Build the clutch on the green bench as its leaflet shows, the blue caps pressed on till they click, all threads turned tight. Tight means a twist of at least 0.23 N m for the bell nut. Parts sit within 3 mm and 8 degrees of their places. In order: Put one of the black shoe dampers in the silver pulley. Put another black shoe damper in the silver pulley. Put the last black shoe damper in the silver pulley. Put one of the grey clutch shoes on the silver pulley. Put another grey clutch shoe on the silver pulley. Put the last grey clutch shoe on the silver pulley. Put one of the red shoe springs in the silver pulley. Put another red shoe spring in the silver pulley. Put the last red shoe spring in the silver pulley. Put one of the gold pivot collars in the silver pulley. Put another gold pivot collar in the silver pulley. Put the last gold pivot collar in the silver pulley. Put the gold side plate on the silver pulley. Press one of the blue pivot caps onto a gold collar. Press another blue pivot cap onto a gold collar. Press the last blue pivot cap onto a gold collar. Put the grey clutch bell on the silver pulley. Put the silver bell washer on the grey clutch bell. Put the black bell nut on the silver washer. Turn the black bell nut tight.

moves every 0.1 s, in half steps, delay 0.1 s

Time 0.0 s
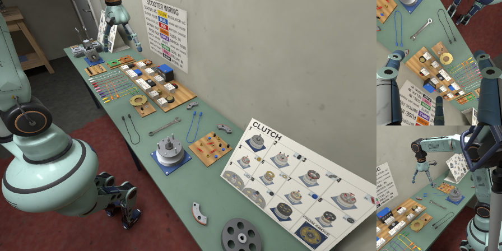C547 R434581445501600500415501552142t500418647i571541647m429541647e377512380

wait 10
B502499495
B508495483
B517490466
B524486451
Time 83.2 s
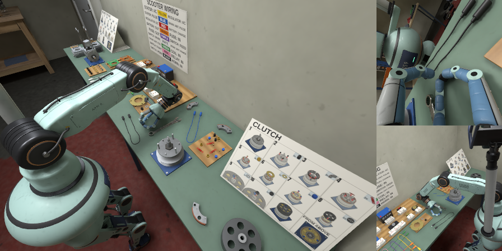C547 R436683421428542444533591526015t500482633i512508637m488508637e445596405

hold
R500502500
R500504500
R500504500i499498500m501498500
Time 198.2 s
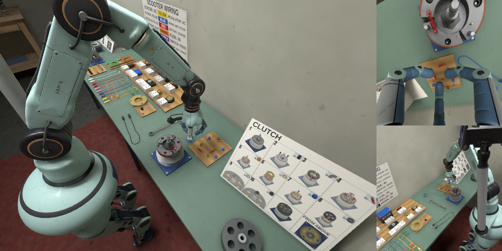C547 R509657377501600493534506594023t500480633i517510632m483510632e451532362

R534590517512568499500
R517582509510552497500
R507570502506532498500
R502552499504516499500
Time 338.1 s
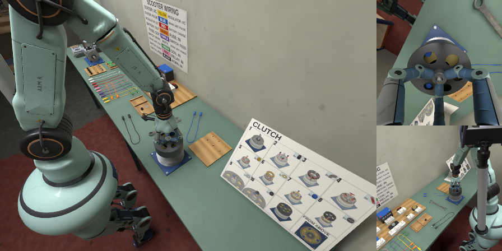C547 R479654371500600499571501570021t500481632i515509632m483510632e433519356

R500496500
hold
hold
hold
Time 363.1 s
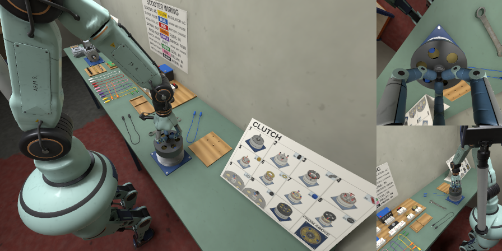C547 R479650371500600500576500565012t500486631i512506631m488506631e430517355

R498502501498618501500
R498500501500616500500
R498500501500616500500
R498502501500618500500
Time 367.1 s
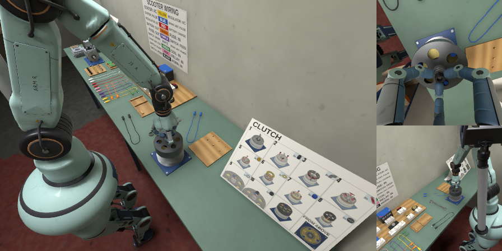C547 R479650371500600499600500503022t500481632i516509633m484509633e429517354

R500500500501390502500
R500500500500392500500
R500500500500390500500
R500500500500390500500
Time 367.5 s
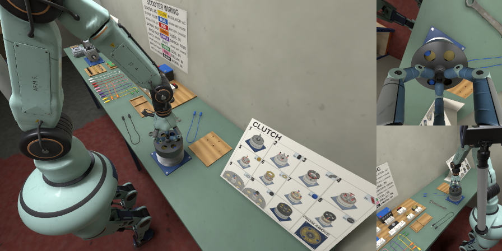C547 R479650371500600500564500577022t500481632i516509633m484509633e430517355

R500500500500390500500
R500500500500388500500
R498500501500390500500
R500500500500392500500
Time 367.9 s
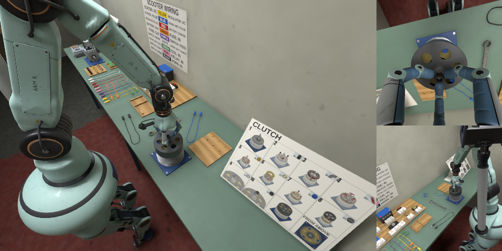C547 R479650371500600499486501599022t500481632i516509633m484509633e429517355

R500500500500390500500
R500500500500390500500
R500500500500392500500
R500500500501390502500
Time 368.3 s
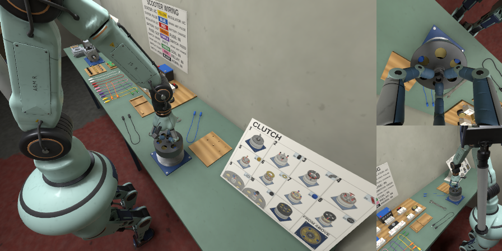C547 R479650371500600499417501556022t500481632i516509633m484509633e429517355

R500500500501392502500
R500500500502414499500
R500500500502458499500
hold
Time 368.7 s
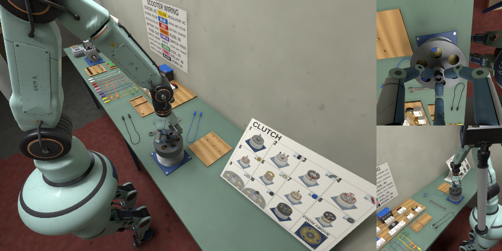C547 R479650371500600500400500491022t500481632i516509633m484509633e430517354

hold
Rt500505500i495498500m504498500
hold
Rt500502500i495498500m504498500
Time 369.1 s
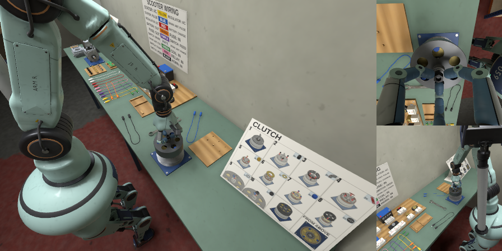C547 R479650371500600500401500490017t500483633i514508633m486508633e430517354

Ri499500500m501500500
Rt500504497i495497496m505497496
Rt500508495i490494492m510494492
R498500501500508500500t500511493i487492489m513492489
R498498501498546501500t500510494m512492491
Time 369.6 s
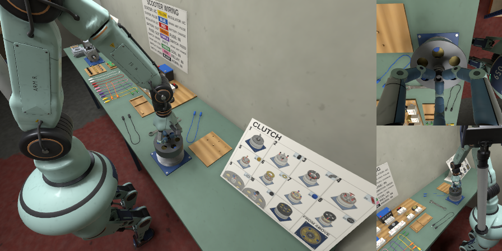C547 R479650371500600500400500492014t500484632i512507632m488507632e430517354

R499498498498588501500i488493491
R500498500499606498500
R500498500499610498500m513495491
R500498500500612500500
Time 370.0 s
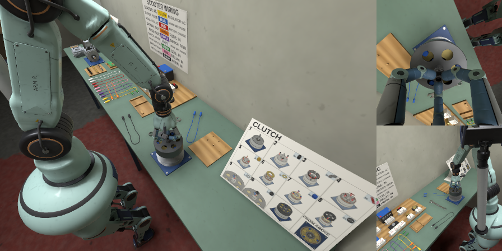C547 R479650371500600500421501561013t500485632i511508632m486506632e429517355

R499498498500612500500i491492492
R499498498500610500500
R499498498500610500500
R499498498500610500500
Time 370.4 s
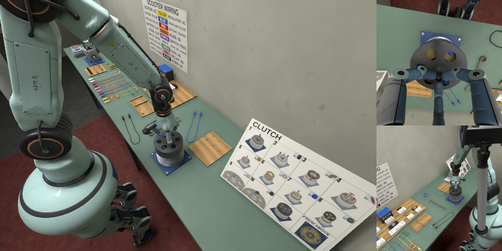C547 R479650371500600500493500600013t500485632i511508632m486506632e430517355

R498500499500612500500i491490492m514495491
R498500499500610500500
R497498497501608502500
R497498497501608502500
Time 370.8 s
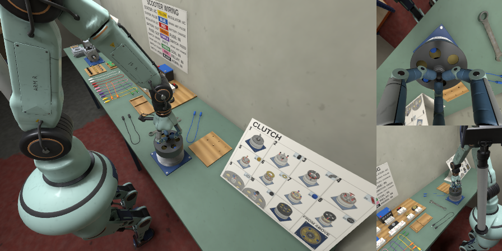C547 R479650371500600500569500572013t500486632i511508632m487507632e430517355

R497500497500612500500
R498500499498610501500
R498500499498612501500
R498500499500612500500
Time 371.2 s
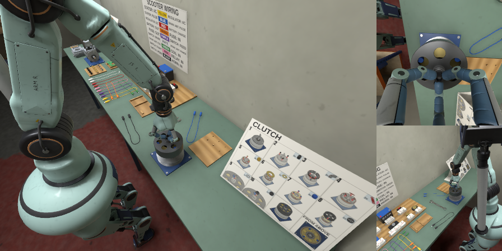C547 R479650371500600499600500496013t500486632i512508632m487507632e430517355

R496500499500610500500
R496500499500610500500
R496500499500610500500
R496500499500612500500
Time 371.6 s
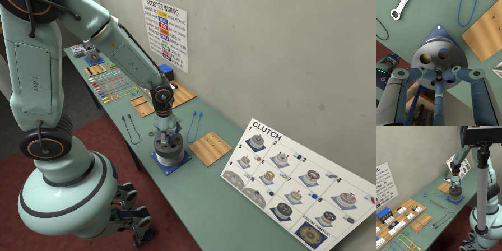C547 R479650371500600500564500423013t500486632i512508632m487507632e430517355

R498500499500610500500i489490491m514495490
R498500499500608500500
R496500499498608501500
R498500499498612501500
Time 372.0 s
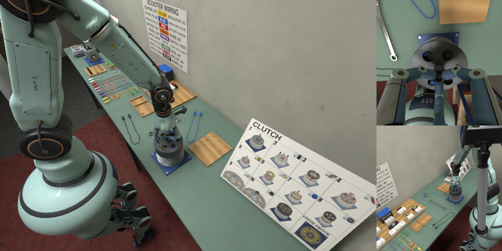C547 R479650371500600500486500401013t500485632i513507632m488507632e430517355

R498500501500612500500
R498500501500612500500
R498500499500602500500
R498500499500562500500
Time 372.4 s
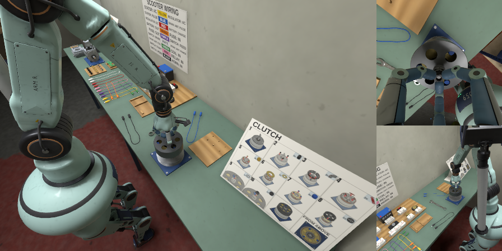C547 R479650371500600500418500443013t500485632i513507632m488507632e430517355

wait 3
Rt500504498i494495496m507498496
Rt500501500i499500500m501500500
Rt500498500i502501500m498501500
Rt500496500i503502500m496502500
hold
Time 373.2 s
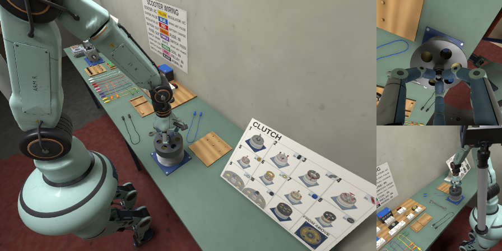C547 R479650370500600500413500451016t500483633i514507633m487508632e430517354

Ri502501500m498501500
Rt500500499i502501500m499501500
Rt500501500m499501500
R501500502500476500500i501501500
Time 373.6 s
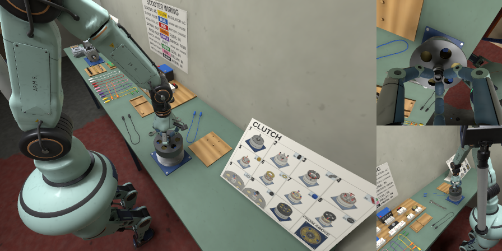C547 R478650370500600500413500451021t500481632i516509632m485509632e430517354

R501500502500432500500
R500500500500400500500
R499500498500392500500
R500500500500392500500
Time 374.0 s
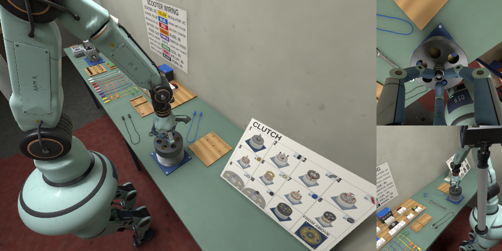C547 R478650371500600499460500408022t500481632i517509632m484510632e430517355

R500500500500388500500
R500500500500390500500
R500500500501390502500
R500500500501388502500
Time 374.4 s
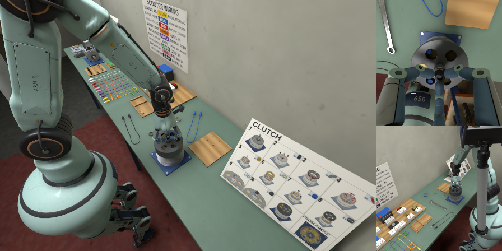C547 R478650371500600499542499409022t500481632i517509632m484510632e430517355

R502500499502388499500
R500500500502390499500
R500500500500388500500
R500500500500390500500
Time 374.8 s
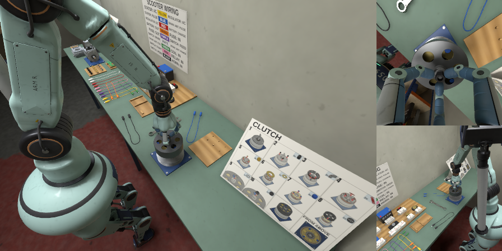C547 R479650371500600500596500471022t500481632i517510632m484510632e430517355

R500500500500390500500
R500500500500392500500
R500500500500388500500
R500500500500390500500
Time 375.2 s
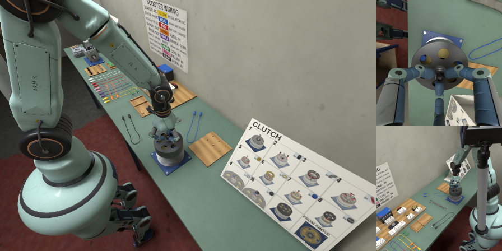C547 R479650371500600500585500553022t500481632i517510632m484510632e430517355

R500500500500392500500
R500500500500388500500
R500500500500390500500
R500500500500392500500
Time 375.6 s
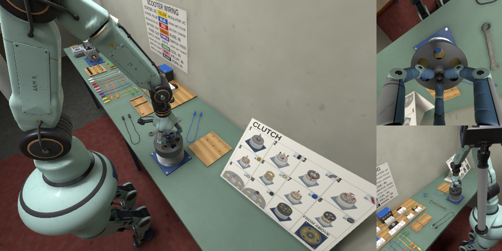C547 R479650371500600500518500598022t500481632i517510632m484510632e430517354

R500500500500390500500
R500500500500390500500
R500500500500390500500
R500500500500388500500
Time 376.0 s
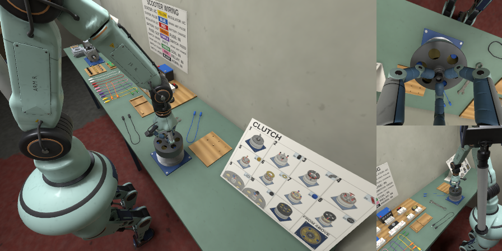C547 R479650371500600500439500579022t500481632i517510632m484510632e430517354

R500500500500392500500
R500500500500390500500
R500500500500388500500
R500500500500416500500
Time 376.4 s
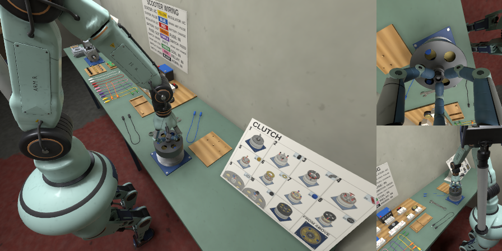C547 R479650371500600500400500508022t500481632i517510632m484510632e430517355

R500500500500460500500
R500500500500490500500
hold
hold
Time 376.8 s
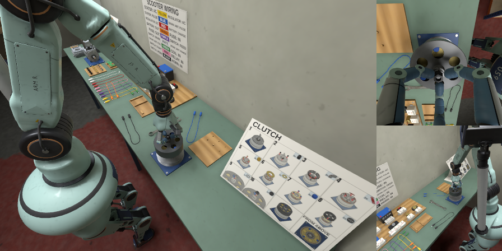C547 R479650371500600499401500490022t500481632i517510632m484510632e430517355

Rt500505500i496498500m504497500
hold
Rt500499500i496498500
Ri496498500m499500500
Rt500502498i498499498m503498498
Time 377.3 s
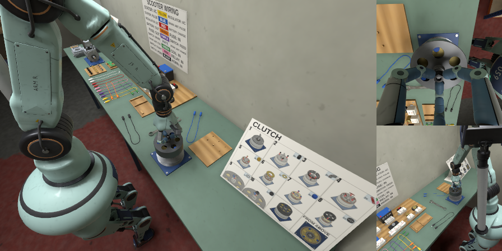C547 R479650371500600499401500490018t500481633i513508633m486508633e430517355

Rt500508496i494496495m507496495
Rt500510495i492495493m510494493
Rt500508496m509495494
R498500501500524500500i493495495
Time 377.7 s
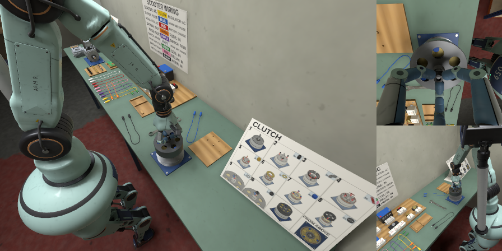C547 R479650371500600499401500490014t500484632i512507632m487508632e430517355

R498500501500568500500m508494495
R500500500500600500500t500508496i492495495
R499500498500610500500t500509495i491496494m508492493
R499500498500610500500i490496493m509491492
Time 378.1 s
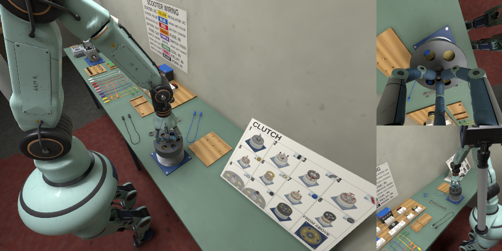C547 R479650371500600500415500553012t500485632i512505631m489508631e430517355

R499500498498610501500t500509494i489496492
R499500498498608501500
R499500498500610500500m510490491
R498498499500610500500
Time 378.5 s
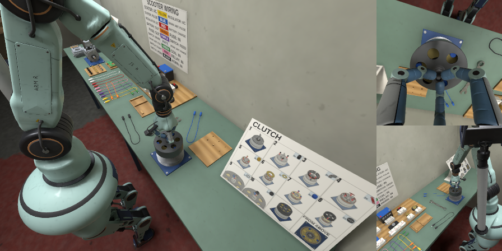C547 R479651371500600500483500598012t500485632i512506631m488508631e430517355

R497498497500608500500
R497500497500610500500
R497500497500612500500
R497498497498608501500
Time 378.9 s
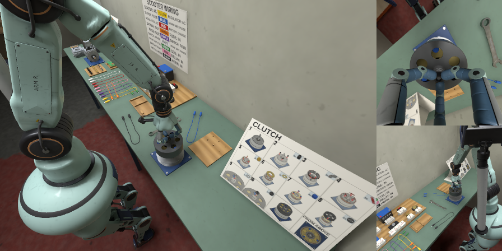C547 R479651371500600500561500579012t500486632i512506631m488509632e430517355

R497500497498610501500t500508495i489496493m510489491
R497500497500608500500
R497500497500610500500
R497500497500608500500
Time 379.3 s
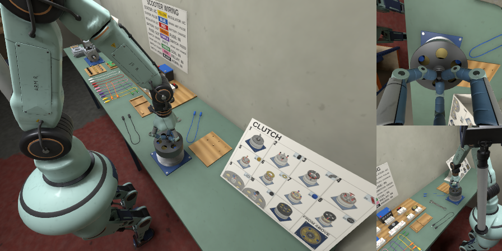C547 R479651371500600499600500508012t500486632i512506631m488508631e430517355

R496500499500610500500
R496500499500608500500
R496500499500608500500
R496500499500610500500i487496492m509489491
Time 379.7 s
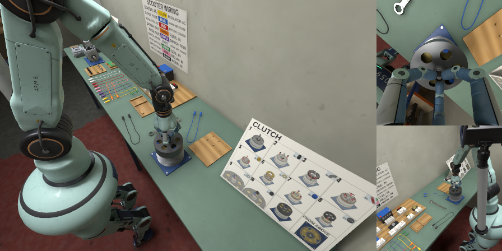C547 R479651371500600500572500431012t500486632i512506631m488508631e430517355

R496500499500610500500
R496500499500610500500
R496500499500610500500
R496500499500610500500
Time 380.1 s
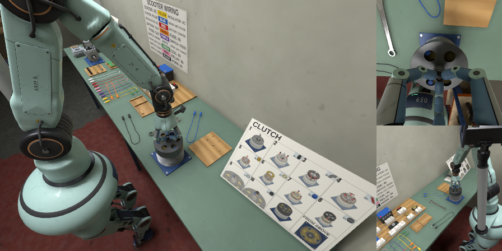C547 R479651371500600500497500400012t500486632i512506631m488507631e430517355

R496500499498610501500
R496500499498610501500
R496500499500612500500
R498500499500586500500
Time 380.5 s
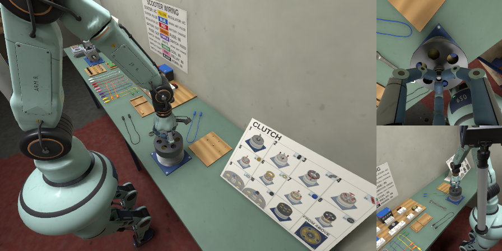C547 R479651371500600500424500436012t500485632i512506631m488506631e430517355

R498500501500540500500
hold
hold
Rt500506496i491498495m508494494
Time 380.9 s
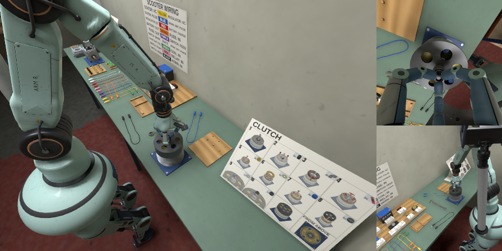C547 R479651371500600500413500450012t500485632i512506631m487506631e430517355

Rt500502498i497499498m503498498
Rt500499500i501500500m499500500
Rt500497500i503502500m497502500
Rt500497500
hold
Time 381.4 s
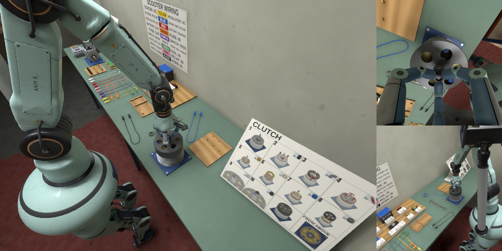C547 R479651371500600500413500450017t500483632i514507632m486507631e430517355

hold
Ri501501500
R500500500500492500500i501501501m499501501
R500500500500454500500m499502501
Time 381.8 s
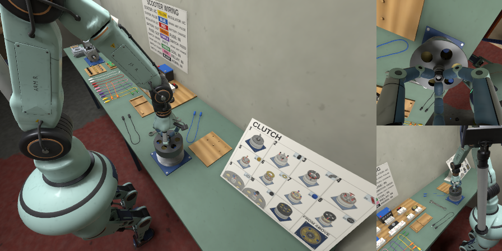C547 R479651371500600500415500448020t500481632i515508632m484508631e430517355

R500500500500412500500i501501501
R500500500500394500500
R500500500500390500500
R500500500500388500500
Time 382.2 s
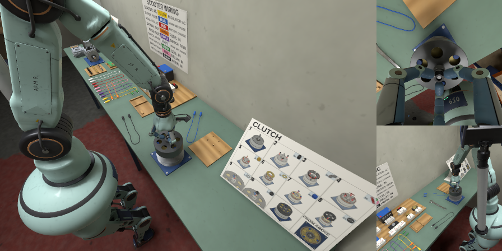C547 R479651371500600499472499404021t500481632i516509632m484509632e430517355

R500500500500390500500
R499500498501392502500
R499500498501390502500
R500500500502388499500
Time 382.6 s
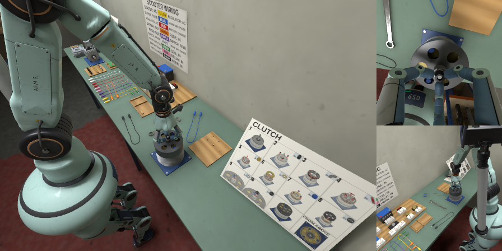C547 R479651370500600499553500415022t500481632i516509633m484509632e430517355

R500500500502392499500
R500500500500390500500
R500500500500390500500
R500500500500392500500
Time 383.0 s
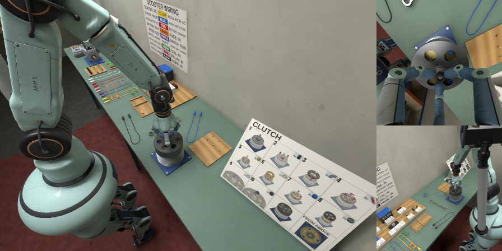C547 R479651370500600500599500483022t500481632i516509633m484509632e430517355

R500500500500392500500
R500500500500388500500
R500500500500390500500
R500500500500390500500
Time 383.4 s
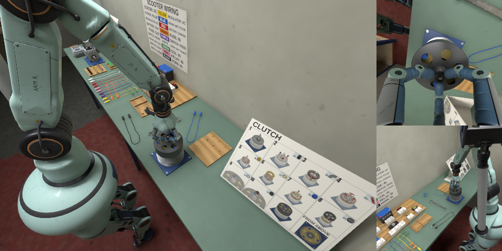C547 R479651370500600500579500562022t500481632i517509633m484509632e430517355

R500500500500392500500
R500500500500390500500
R501500502500390500500
R500500500500390500500
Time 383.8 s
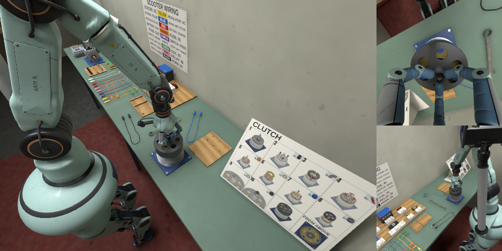C547 R479651371500600500507500600022t500481632i517509633m483510632e430517355

R500500500500390500500
R500500500500390500500
R500500500500390500500
R500500500500390500500
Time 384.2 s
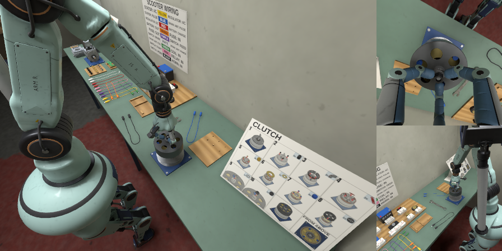C547 R479651371500600500431500572022t500481632i517509633m483510632e430517355

R500500500500390500500
R500500500500390500500
R500500500500398500500
R500500500500436500500
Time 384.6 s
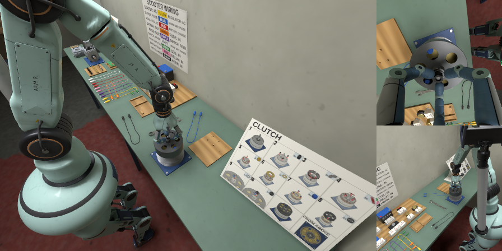C547 R479651371500600500400500498022t500481632i517509633m483510632e430517355

R500500500500480500500
hold
hold
Rt500505500i496498500m504498500
hold
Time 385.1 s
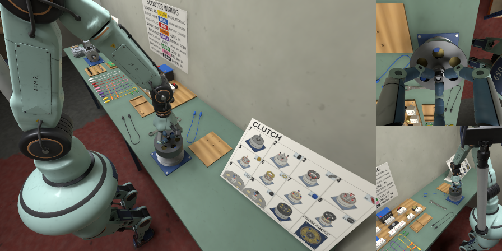C547 R479651371500600500401500489021t500482632i516509633m484509632e430517355

Rt500500501i496498500m504498500
Rt500498500i496497500m504497500
Rt500503498i496497497m504497497
Rt500509495i492495494m508495494
